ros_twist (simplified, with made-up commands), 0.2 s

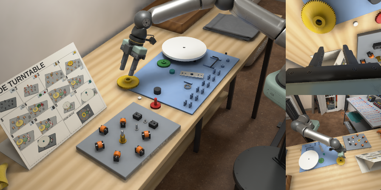R 658 -372 110, 41 7 -91, -19 98 -1, 48. Base. Camera 1254 827 1003, -39 -69 -61, -87 50 -1

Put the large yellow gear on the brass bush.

twist: {linear: {x: -0.079, y: -0.134, z: -0.129}, angular: {x: 0.00, y: 0.00, z: -0.02}}
gripper: {position: 0.048}
cmd_vel: {linear: {x: 0.000, y: 0.000}, angular: {z: 0.00}}
